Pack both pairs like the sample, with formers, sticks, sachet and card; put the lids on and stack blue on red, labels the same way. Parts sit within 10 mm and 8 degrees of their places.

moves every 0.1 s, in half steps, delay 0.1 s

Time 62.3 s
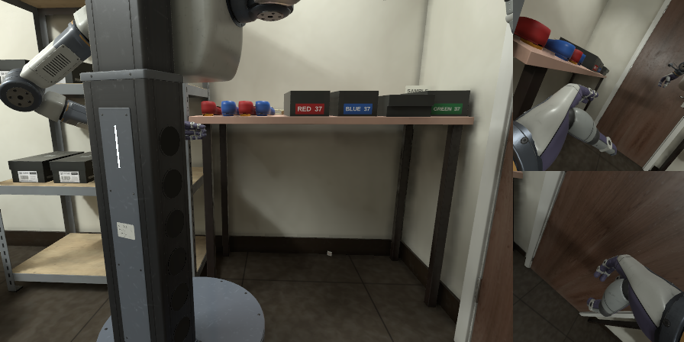C513 R625465390507599489599495515044t515517624i524576625m506576625r490540566l479539560e534434340 L442524492575524438434534433096t515512623i521394624m504394625r487393622l472396602e334490460

R543490494468488480500e525492510
R548488498463484479500e528488512
R553482501459482475500e531486515
R554480507454480475500e534484517
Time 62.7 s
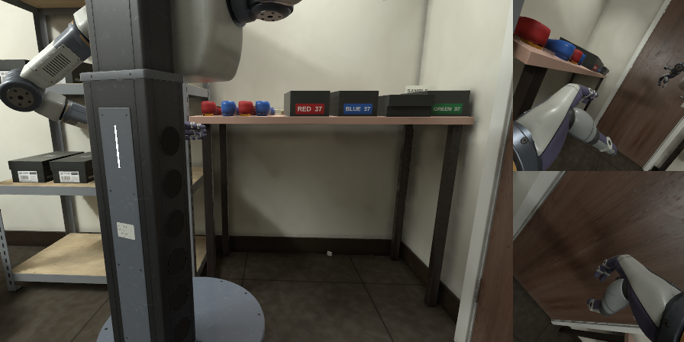C513 R634463388522593469596486526044t515517624i524576625m506576625r490540566l479539560e539433342 L442524492575524438434534433096t515512623i521394624m504394625r487393622l472396602e334490460

R558474512449476471500e534488517
R559472520445474471500e536488518
R560468530442472468500e540486523
R556464542439470469500e540488523
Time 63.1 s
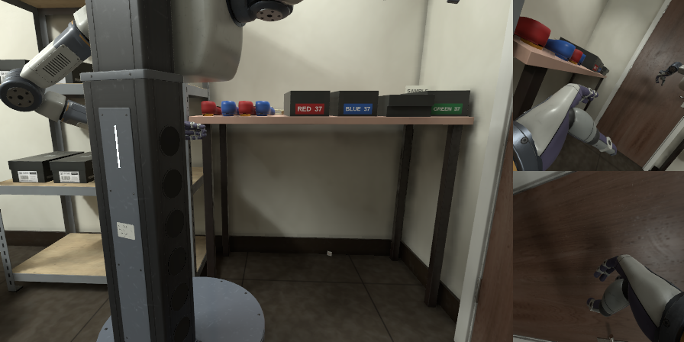C513 R647458390544571446587481546044t515517624i524576625m506576625r490540566l479539560e546430346 L442524492575524438434534433096t515512623i521394624m504394625r487393622l472396602e334490460

R552462551437468468500e542490527
R547462565434466465500e540492526
R541466581429462465500e542494530
R533468595428460463500
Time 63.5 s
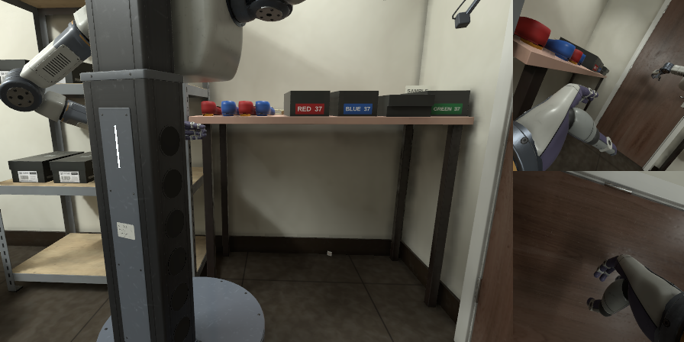C513 R658449399569532435571489570044t515517624i524576625m506576625r490540566l479539560e554428351 L442524492575524438434534433096t515512623i521394624m504394625r487393622l472396602e334490460

R524474608426460462500
R512482619427458461500
R499492629427458461500
R489502644426454460500e543506540
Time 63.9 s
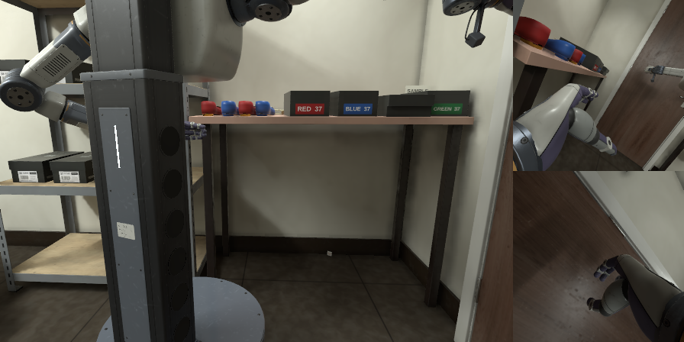C513 R664442421587482454549514586044t515517624i524576625m506576625r490540566l479539560e563426358 L442524492575524438434534433096t515512623i521394624m504394625r487393622l472396602e334489460

R483512669426444462500e546514545
R483516679435436471500e545520547
R485518670444438482500e544526548
R482524654449442489500e540524548
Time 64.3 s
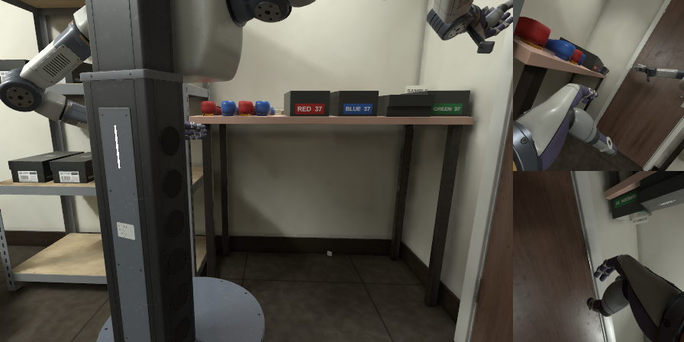C513 R661442455586449505524548584044t515517624i524576625m506576625r490540566l479539560e572428367 L442524492575524438434534433096t515512623i521394624m504394625r487393622l472396602e334490460

R475528639449444489500
R472538622449448489500
R471544607451452490500
R470550591451456490500
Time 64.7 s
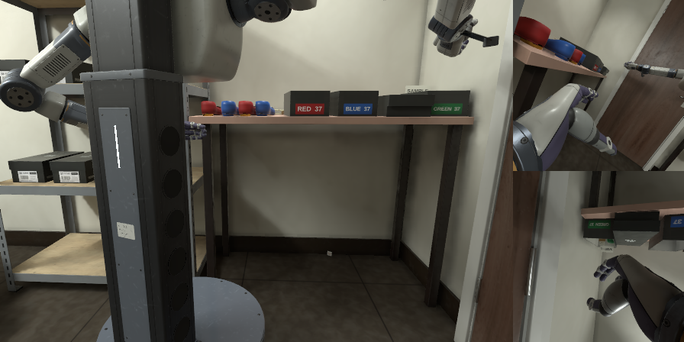C513 R656448486570452554500575566044t515517624i524576625m506576625r490540566l479539560e580433377 L442524492575524438434534433096t515512623i521394624m504394625r487393622l472396602e334490460

R469554578451460490500
R471556565453464491500
R475558553454466492500
R478558541454468492500
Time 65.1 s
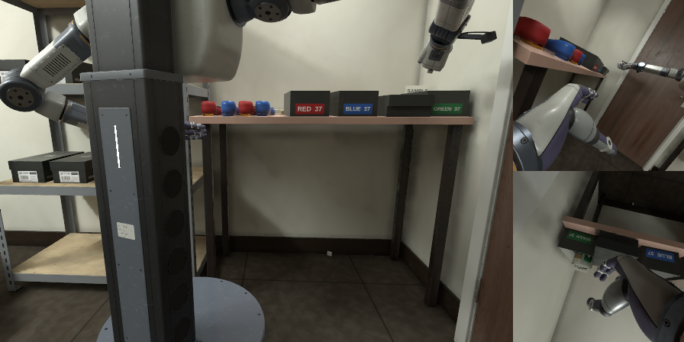C513 R649460504547472584491593536044t515517624i524576625m506576625r490540566l479539560e585438386 L442524492575524438434534433096t515512623i521394624m504394625r487393622l472396602e334490460

R481556531457472494500
R482552522460476494500
R484546516463480496500
R486544510466482496500
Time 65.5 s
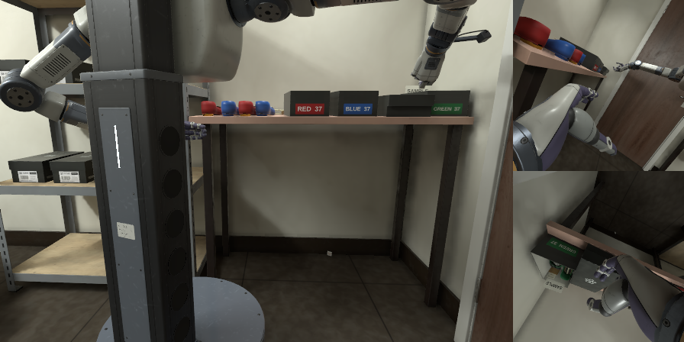C513 R644472511528497596492599506044t515517624i524576625m506576625r490540566l479539560e588441395 L442524492575524438434534433096t515512623i521394624m504394625r487393622l472396602e334490460

R489538505470484498500
R492534501474486499500
R492528501477488498500
R494524501481490499500
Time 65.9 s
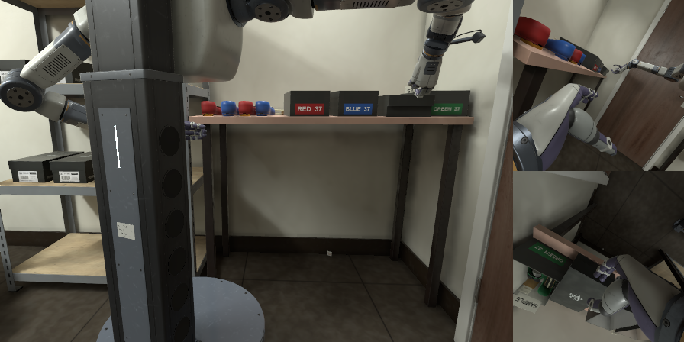C513 R641481512516517597495598483044t515517624i524576625m506576625r490540566l479539560e590443401 L442524492575524438434534433096t515512623i521394624m504394625r487393622l472396602e334490460

R496518499484492498500
R497514498488494499500
R498508499493496500500
hold
